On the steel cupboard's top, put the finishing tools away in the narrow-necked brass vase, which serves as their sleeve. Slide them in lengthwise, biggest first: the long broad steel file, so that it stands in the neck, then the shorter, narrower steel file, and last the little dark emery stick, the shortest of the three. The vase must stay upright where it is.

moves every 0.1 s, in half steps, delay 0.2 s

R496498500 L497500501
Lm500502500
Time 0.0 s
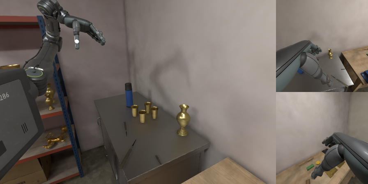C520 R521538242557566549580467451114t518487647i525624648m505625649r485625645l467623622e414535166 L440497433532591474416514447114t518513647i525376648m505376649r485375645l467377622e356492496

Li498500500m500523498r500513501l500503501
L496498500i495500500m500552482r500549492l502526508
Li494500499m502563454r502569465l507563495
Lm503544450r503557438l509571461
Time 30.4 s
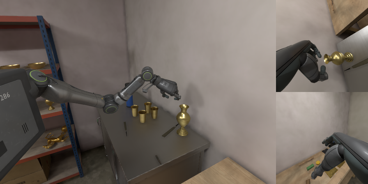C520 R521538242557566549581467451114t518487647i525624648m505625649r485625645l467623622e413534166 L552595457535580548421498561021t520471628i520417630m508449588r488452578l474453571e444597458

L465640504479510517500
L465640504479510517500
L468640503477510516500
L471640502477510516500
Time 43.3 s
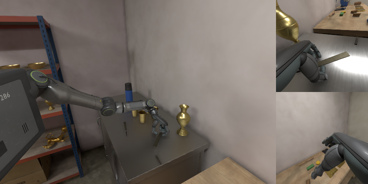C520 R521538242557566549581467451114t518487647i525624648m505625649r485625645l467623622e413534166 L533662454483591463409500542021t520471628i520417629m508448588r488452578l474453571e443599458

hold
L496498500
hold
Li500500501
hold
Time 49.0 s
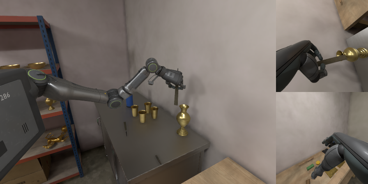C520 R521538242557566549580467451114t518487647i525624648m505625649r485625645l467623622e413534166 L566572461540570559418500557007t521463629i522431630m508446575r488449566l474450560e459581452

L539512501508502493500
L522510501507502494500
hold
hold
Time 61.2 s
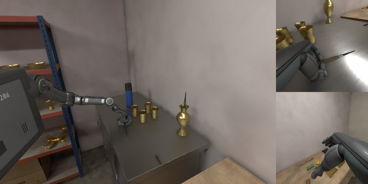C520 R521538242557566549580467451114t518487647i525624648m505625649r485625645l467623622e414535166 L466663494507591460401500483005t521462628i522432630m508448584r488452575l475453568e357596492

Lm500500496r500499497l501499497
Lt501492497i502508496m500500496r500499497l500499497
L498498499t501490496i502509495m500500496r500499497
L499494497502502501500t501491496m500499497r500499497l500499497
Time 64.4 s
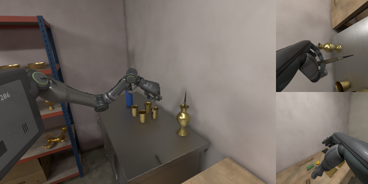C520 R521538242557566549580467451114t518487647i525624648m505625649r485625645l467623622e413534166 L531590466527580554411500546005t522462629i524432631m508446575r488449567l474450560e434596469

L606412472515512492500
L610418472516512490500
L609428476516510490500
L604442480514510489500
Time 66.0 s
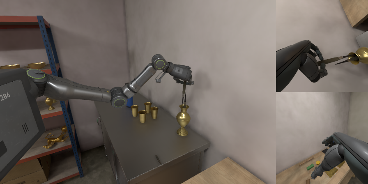C520 R521538242557566549581467451114t518487647i525624648m505625649r485625645l467623622e413534166 L574564457544563564418500557005t522462629i524432631m508446575r488449567l474450560e464578446

L499502506
L503506512501500498500
L511516523504500497500
L517526530504500495500
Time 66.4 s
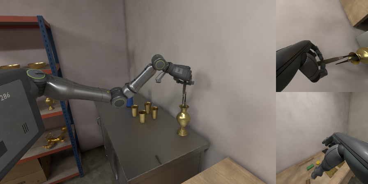C520 R521538242557566549581467451114t518487647i525624648m505625649r485625645l467623622e413534166 L575565458544563564418500557005t522462629i524432631m508446575r488449567l474450560e464578446

L515538529505500494500
L509548524506500492500
L500556513506500492500
L496560505505500494500
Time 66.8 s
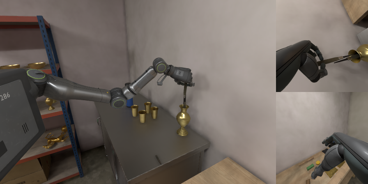C520 R521538242557566549581467451114t518487647i525624648m505625649r485625645l467623622e413534166 L578570462546560566418501557005t522462629i524432631m508446575r488449567l474450560e462581447

L494562499
L495566497
L494572499
L496580500
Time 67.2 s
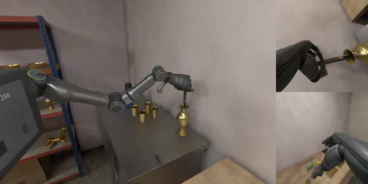C520 R521538242557566549581467451114t518487647i525624648m505625649r485625645l467623622e413534166 L577579462548557567418502557005t522462629i524432631m508446575r488449567l474450560e460587446

L496586503
L500586504497500501500
L501580507496500503500
L501568507494500504500
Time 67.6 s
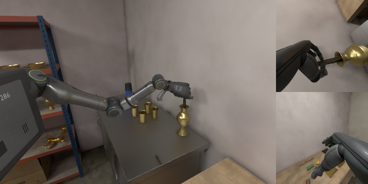C520 R521538242557566549581467451114t518487647i525624648m505625649r485625645l467623622e413534166 L577594462547557567418502557005t522462629i524432631m508446575r488449567l474450560e455595444

L497552505
L496536503
hold
L497508501
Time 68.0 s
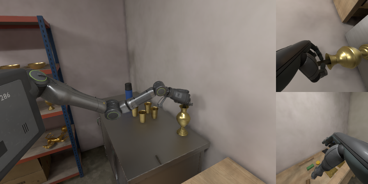C520 R521538242557566549581467451114t518487647i525624648m505625649r485625645l467623622e413534166 L578604463546560566418502557005t522462629i524432631m508446575r488449567l474450560e453598443

hold
hold
hold
hold
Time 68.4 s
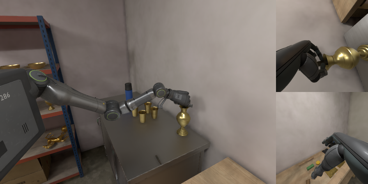C520 R521538242557566549581467451114t518487647i525624648m505625649r485625645l467623622e413534166 L578605463546560565418502557005t522462629i524432631m508446575r488449567l474450560e453598443

hold
hold
L496496505
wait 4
Lt501493497i500506496
Lt500501500i500501500
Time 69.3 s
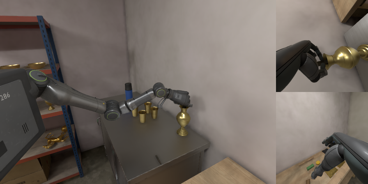C520 R521538242557566549581467451114t518487647i525624648m505625649r485625645l467623622e413534166 L578605463546560565418502557005t522462629i524432631m508446575r488449567l474450560e453598443

Li500499500
hold
Lt500501500i500498500
Lt499503499i499493499m500501505r500502505l500501502
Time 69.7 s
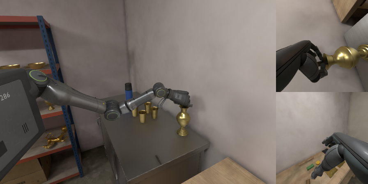C520 R521538242557566549581467451114t518487647i525624648m505625649r485625645l467623622e413534166 L578605463546560565418502557006t522463629i523432631m508446575r488449567l474450560e453598443

Lt499505500i498492499m500501507r500501504l501503506
Lt499503500i498494499m499500507r501503505l500502504
Lt499500500m499500507r500501506l501502506
Lt499498500m500501506r500501506l501501505
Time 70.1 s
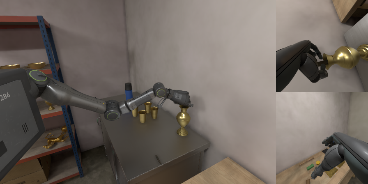C520 R521538242557566549581467451114t518487647i525624648m505625649r485625645l467623622e413534166 L578605463546560565418502557014t521467628i522424630m508447581r488451571l474453565e453598443

Lm500501505r500500505l501501505
hold
hold
L493496497497500501500i499500500
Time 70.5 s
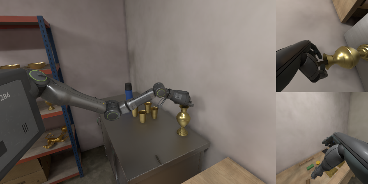C520 R521538242557566549581467451114t518487647i525624648m505625649r485625645l467623622e413534166 L578605463546560565418502557012t521465628i521423630m507448588r488452578l475454571e453598443

L489494490493498501500
L483488481486494502500
L474484470479490503500
L463486456471486504500
L454494447464484505500
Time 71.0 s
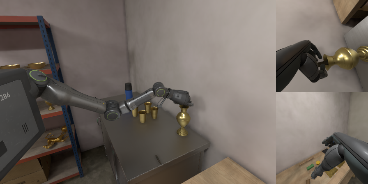C520 R521538242557566549581467451114t518487647i525624648m505625649r485625645l467623622e413534166 L576604461545563563417504555012t521465628i521423630m507448588r488452578l475454571e453599443

L448510442460480505500
L445524443457480506500
L442538444455478507500
L441550446454478509500
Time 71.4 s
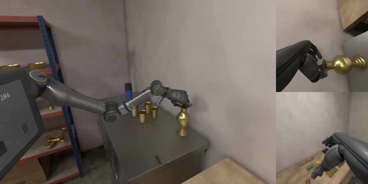C520 R521538242557566549581467451114t518487647i525624648m505625649r485625645l467623622e413534166 L569605452537576554412511546012t521465628i521423630m507448588r488452578l475454571e451602442

L440558445454478509500
L441564448455478507500
L440566450456478508500
L440570450456478508500
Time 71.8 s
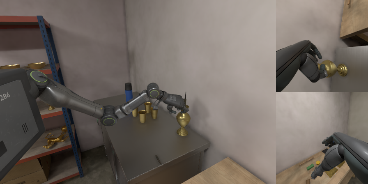C520 R521538242557566549581467451114t518487647i525624648m505625649r485625645l467623622e413534166 L561612443529587539407517533012t521465628i521423630m507448588r488452578l475454571e447607440

L438572449456478508500
L438574449455478507500
L437574451455478507500
L437574451454480509500
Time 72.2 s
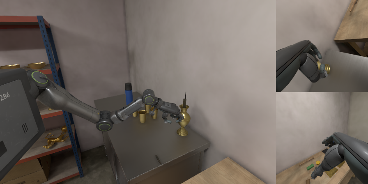C520 R521538242557566549581467451114t518487647i525624648m505625649r485625645l467623622e413534166 L549625432521596517403519515012t521465628i521423630m507448588r488452578l475454571e437618437

L437574451456480510500
L437574451456478510500
L438576449456478508500
L437576451456478508500
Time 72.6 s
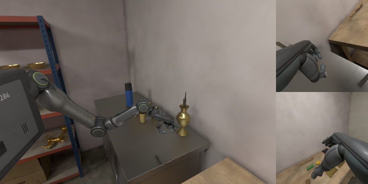C520 R521538242557566549581467451114t518487647i525624648m505625649r485625645l467623622e413534166 L541636424516599497401516501012t521465628i521423630m507448588r488452578l475454571e430624435

L437574451456478508500
L438572453458478509500
L444564458463480507500
L453554464468484507500
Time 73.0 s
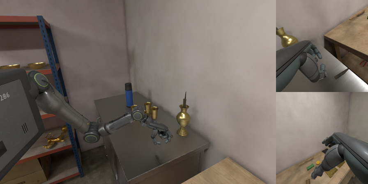C520 R521538242557566549581467451114t518487647i525624648m505625649r485625645l467623622e413534166 L529650414513595472402508483012t521465628i521423630m507448588r488452578l475454571e416633430

L465538475476488504500
L475526484485492504500
hold
hold
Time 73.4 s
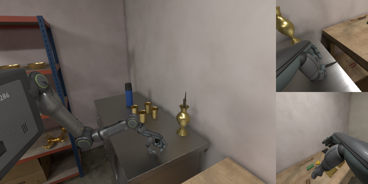C520 R521538242557566549581467451114t518487647i525624648m505625649r485625645l467623622e414535166 L522658407513590458404501473012t521465628i521423630m507448588r488452578l475454571e408637427

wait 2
L497500501
L497504501
L499508502
L499512502
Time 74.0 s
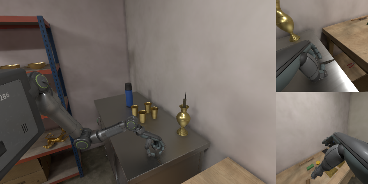C520 R521538242557566549581467451114t518487647i525624648m505625649r485625645l467623622e414535166 L521659406513589456404500472012t521465628i521423630m507448588r488452578l475454571e407638426

L499512502498500499500
L499512502
L497512501
L496514503
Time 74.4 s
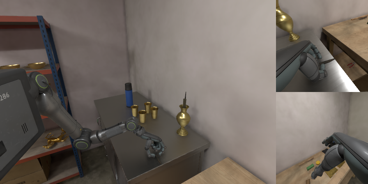C520 R521538242557566549581467451114t518487647i525624648m505625649r485625645l467623622e414535166 L521661406512589456404500472012t521465628i521423630m507448588r488452578l475454571e407638426

L496514503
L496514503
L497498501
hold
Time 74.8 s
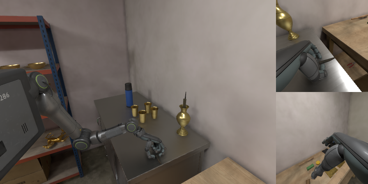C520 R521538242557566549581467451114t518487647i525624648m505625649r485625645l467623622e414535166 L521663406513589455404500472012t521465628i521423630m507448588r488452578l475454571e406638426

L499498502
hold
Li500501500
hold
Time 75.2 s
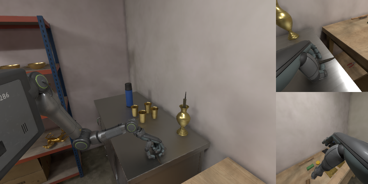C520 R521538242557566549581467451114t518487647i525624648m505625649r485625645l467623622e414535166 L521663406513589456404500472011t521465628i521423630m507448588r488452578l475454571e406638426

hold
Lt500496500i501504500
Li501505500
Lt500496500i501505500
Li500505500
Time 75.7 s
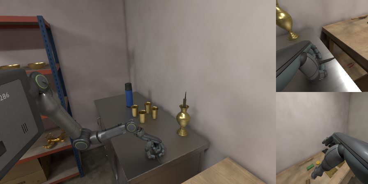C520 R521538242557566549580467451114t518487647i525624648m505625649r485625645l467623622e414535166 L521663406513589456404500472010t521464628i521425630m507448588r488452578l475454571e406638426

Lt500498500i500505500
Li500505500
Lt500497500i501505500
Lt500496500i501506500
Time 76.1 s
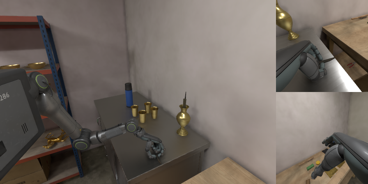C520 R521538242557566549581467451114t518487647i525624648m505625649r485625645l467623622e414535166 L521663406513589456404500472002t521460628i522432630m507448588r488452578l475454571e406638426

Lt499499500i500503500
Lt500498498i500502498m500500499l500500499
Lt500497497i500503496m500500497r500500497l500499498
Lt501495498i501505497m500500496r500500496l501500497
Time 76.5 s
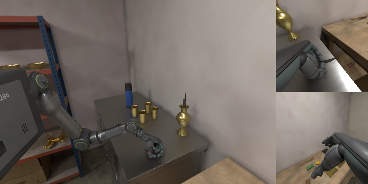C520 R521538242557566549580467451114t518487647i525624648m505625649r485625645l467623622e414535166 L521663406513589456404500472000t521459629i522435631m507448588r488452578l475454571e406638426

Lt501494498m500500496l501499497
Lm500500496r500500497l501499497
Lt500495499m500500496r500500497l500500497
Lm500500496r500500497l500500497
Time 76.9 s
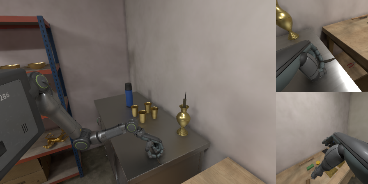C520 R521538242557566549581467451114t518487647i525624648m505625649r485625645l467623622e414535166 L521663406513589456404500472000t521458628i522435630m508448584r488452575l475453567e406638426

Lt500496498m500500497r500499497
Lm500499498l500499498
hold
Lm500500499r499498499l500499499
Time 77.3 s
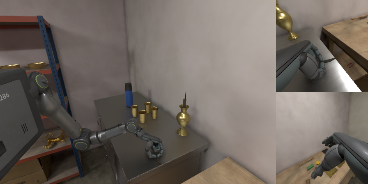C520 R521538242557566549581467451114t518487647i525624648m505625649r485625645l467623622e414535166 L521663406513589456404500472000t521458628i522435631m508448579r489452571l475453564e406638426

hold
L499500502
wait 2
L500496504502502501500
L504490506506502501500t501495498r500500499
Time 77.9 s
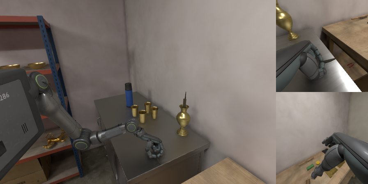C520 R521538242557566549580467451114t518487647i525624648m505625649r485625645l467623622e414535166 L521663406513589456404500472000t521458628i522435630m508447578r488450570l474451563e406638426

L511480510510504502500
L518468513514506502500
L526456519521508503500
L533446524526510506500
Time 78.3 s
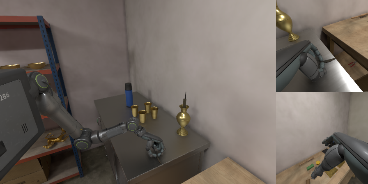C520 R521538242557566549580467451114t518487647i525624648m505625649r485625645l467623622e414535166 L523661408511591459403500474000t521458628i522435630m508447578r488450569l474451563e409637426

L541432530532512506500
L547422536539512507500
L550416539543514507500
L554412541545514508500
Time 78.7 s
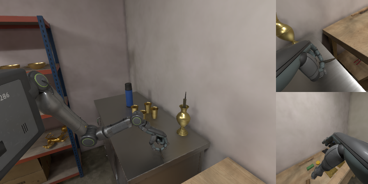C520 R521538242557566549580467451114t518487647i525624648m505625649r485625645l467623622e414535166 L529652412506597475402501480000t521458628i522435630m508447578r488450569l474451563e421632428

L554412541546516506500
L554412541546516506500
L553412543546514506500
L553412543547514504500
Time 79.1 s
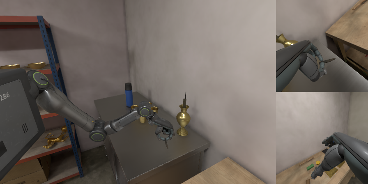C520 R521538242557566549580467451114t518487647i525624648m505625649r485625645l467623622e413534166 L537640419502600496401501488000t521458628i522435630m508447578r488450569l474451563e432625428

L551410542547514502500
L551412542546516502500t501494498i501506497m500500499l500499499
L549412541547516500500t501493497m500499498r500499498
L551414542547514500500i501507496m500499498l500499498
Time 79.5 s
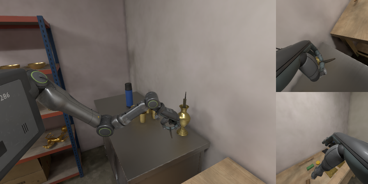C520 R521538242557566549580467451114t518487647i525624648m505625649r485625645l467623622e413534166 L546626427500598522400501496000t521458628i522435630m508447578r488450569l474451563e445615426

L551414542547514498500t501492496i502508495m500499498
L548416543547514498500t501491496i502509495
L548418543546514495500
L548422544546514495500
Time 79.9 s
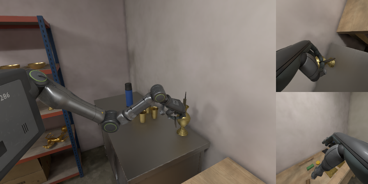C520 R521538242557566549580467451114t518487647i525624648m505625649r485625645l467623622e413534166 L556610435504587549400501506000t521458628i523435631m508446575r488449567l474450561e456605423

L547424546546514495500r500499499
L545430545547514493500
L544438547547514493500
L542446546545514493500
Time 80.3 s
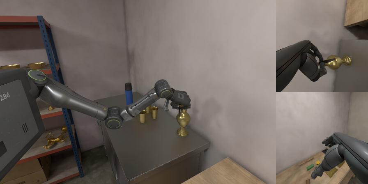C520 R521538242557566549580467451114t518487647i525624648m505625649r485625645l467623622e413534166 L563599442509574567401501513000t521458628i523435631m508446575r488449567l474450561e460600422

L538460547541514493500
L532472544537512493500
L525484536530510492500
L519492531525508494500
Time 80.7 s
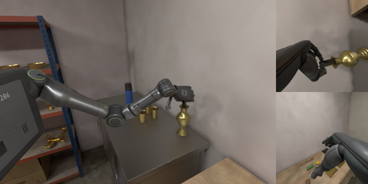C520 R521538242557566549581467451114t518487647i525624648m505625649r485625645l467623622e413534166 L572590451518553583402500521000t521458628i523435631m508446575r488448566l474450560e463596422

L512498521518506495500
L508498517512504497500t501494497i501507496
Lt501496498i501505497
Lm500501501r500501501l501501501
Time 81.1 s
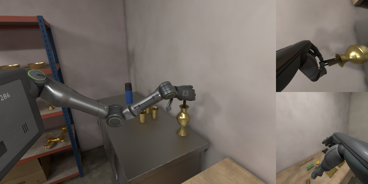C520 R521538242557566549581467451114t518487647i525624648m505625649r485625645l467623622e413534166 L575588455522543588403500525000t521458628i523435631m508446575r488448566l474450560e462597423

Li500505497m500501502r500501502
Ll501501502
hold
hold
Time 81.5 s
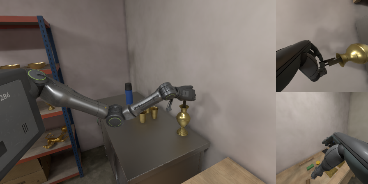C520 R521538242557566549581467451114t518487647i525624648m505625649r485625645l467623622e413534166 L576588456523542588403500525000t522459628i522435630m508447576r488449568l474451562e462597423

hold
L497504505502500501500
L498510510
L499522517505500503500
L500534520506500505500
L500546518506500505500
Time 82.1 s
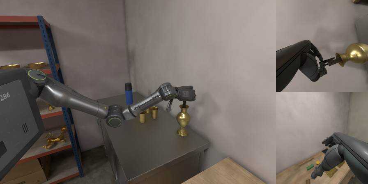C520 R521538242557566549581467451114t518487647i525624648m505625649r485625645l467623622e413534166 L576589456523541588403499525000t522459628i522435630m508447577r488449569l474451562e461598424

L500552513506500505500
L500552509505500503500
L499552506
L498542504502500501500
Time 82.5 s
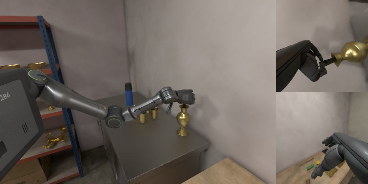C520 R521538242557566549581467451114t518487647i525624648m505625649r485625645l467623622e413534166 L576597459521538590403495525000t522459628i522435630m508447577r488449569l474451562e460600423

L496530505
L496516503
hold
hold
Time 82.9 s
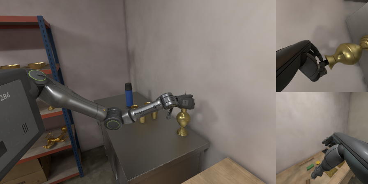C520 R521538242557566549581467451114t518487647i525624648m505625649r485625645l467623622e413534166 L576603459521537590403494525000t522459628i522435630m508447577r488449569l474451562e459601422

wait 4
L496496503
hold
hold
hold
Lt500496498i501503498m500500501
Lt500499499i500501499
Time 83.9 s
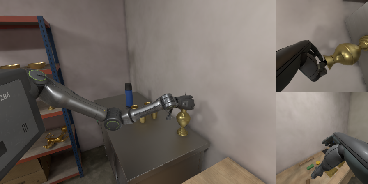C520 R521538242557566549581467451114t518487647i525624648m505625649r485625645l467623622e413534166 L576604460521537590403494525000t522459628i522435630m508447577r488449569l474451562e459602422

Lt500501500i500499500m500500499
Lm500500499
Lt500502500i500499500
Lt500503500i499494500m500500502r500502503l500501502
